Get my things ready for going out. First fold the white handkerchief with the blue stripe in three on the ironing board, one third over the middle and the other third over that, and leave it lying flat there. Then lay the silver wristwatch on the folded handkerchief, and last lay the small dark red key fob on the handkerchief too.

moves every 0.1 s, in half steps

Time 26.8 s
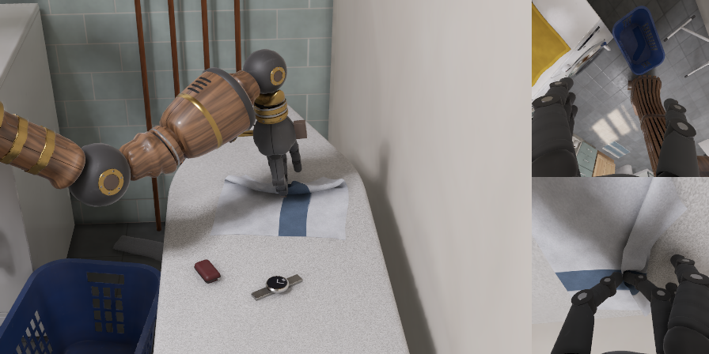C533 R508712572514599495508504600000t500495645i523578645m500511647r477577645e435673521 L323647661500600500574500433126t500576645i523426647m500426647r477426647e258546623

R498508495t500500498i500515492m500493497r500516492 L498500499
R499504488t500493499i500519489m500499499r500520489
R499500481t500492500i500517489m500501500r500516489
R498494478500504500500t500492500i500513490m500502500r500509493
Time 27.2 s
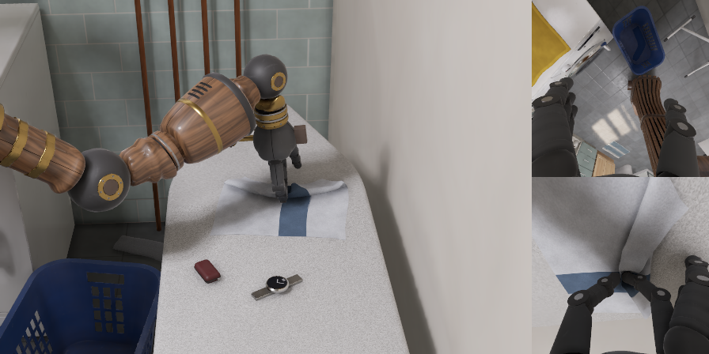C533 R508713571513599496508503600000t500492645i523592637m500510646r477593637e435674519 L323647661500600500574500433126t500576645i523426647m500426647r477426647e258547624

R497476485504526502500t500495500
R498460499509550505500t500498500i500505496m500501500 L498498499
R502470517510568507500 L499500502
R505488528511578508500t500501500r500504496
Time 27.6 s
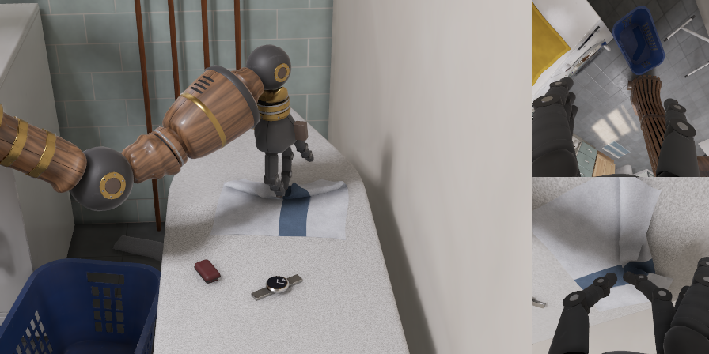C533 R507707569509600497542499591008t500486645i523603629m500512647r477596635e438671519 L323646661500600500574500433126t500576645i523426647m500426647r477426647e258547624

R503498531513582509500
R503498529513582509500
R503496524513582509500
R501498523513582509500r500505496
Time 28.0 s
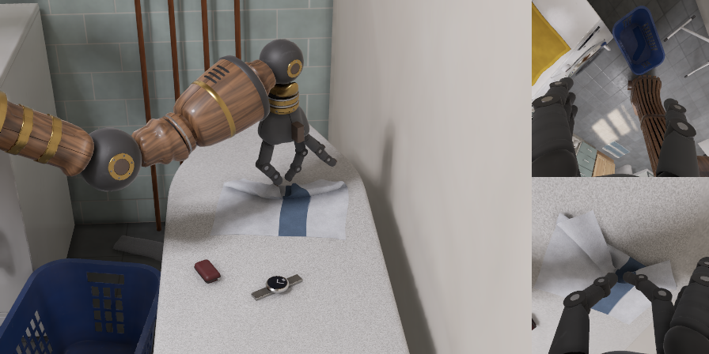C533 R508707576501600504587497549007t500487645i523603629m500512647r477596635e440666523 L323647661500600500574500433126t500576645i523426647m500426647r477426647e258547624

R503500524511582508500
R503502524512578507500
R502512517509554505500r500504496
R500522504505528503500 L498498499
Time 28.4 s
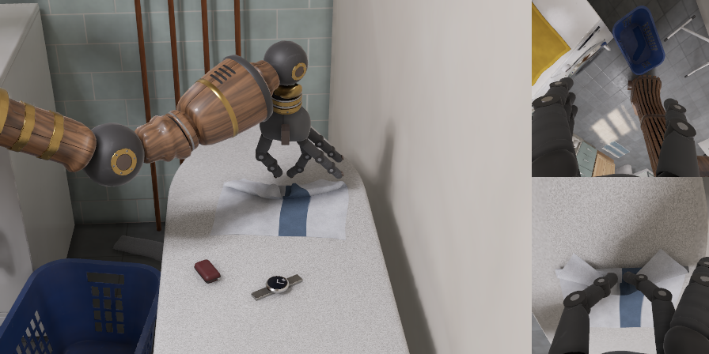C533 R509709581500599511600501497007t500487645i523603629m500512647r477600631e441665524 L323647661500600500575500433126t500576645i523426647m500426647r477426647e257547624

R497514501r500502498
R498506499500502500500 L501498498
R503502499r500503498 L502500501
R501500498r500504496
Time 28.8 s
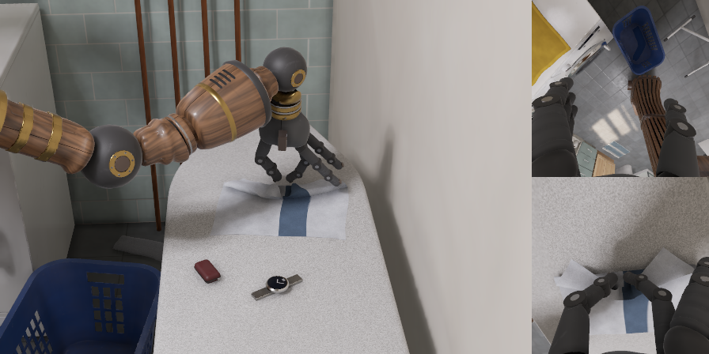C533 R508711581500599512600501492007t500487645i523603629m500512647r477600632e440666524 L323647661500600500574500433126t500576645i523426647m500426647r477426647e258546623

R501498498t500497500m500503500r500503497 L500500500
R505504496501500503500
R509508491500500504500
R505508491500500504500
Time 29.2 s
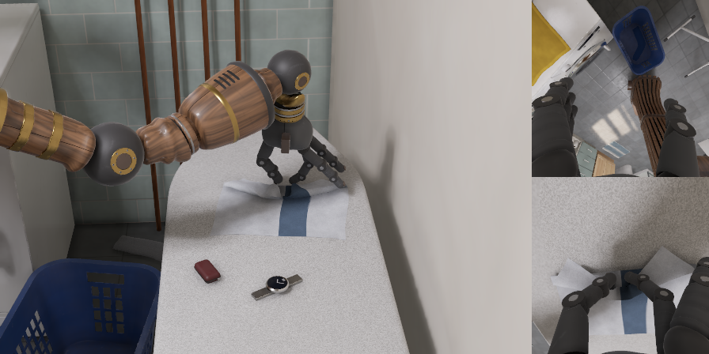C533 R510712580498599512600503492012t500485645i523603629m500514647r477602629e441664524 L323647661500600500574500433126t500576645i523426647m500426647r477426647e258546624

R500508491502500505500
R499506488502500505500
R499502486
R500500484499500502500
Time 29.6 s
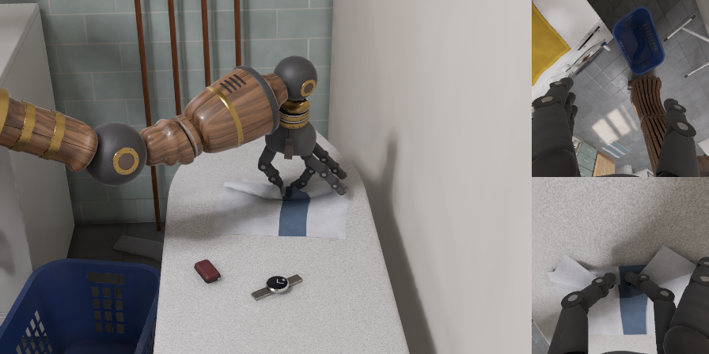C533 R510713578495599513599506492013t500484645i523603629m500514647r477603629e442664522 L323647661500600500574500433126t500576645i523426647m500426647r477426647e258547624

R500498484500500504500
R500494484501500507500
R499494481500500509500
R500494479501500507500
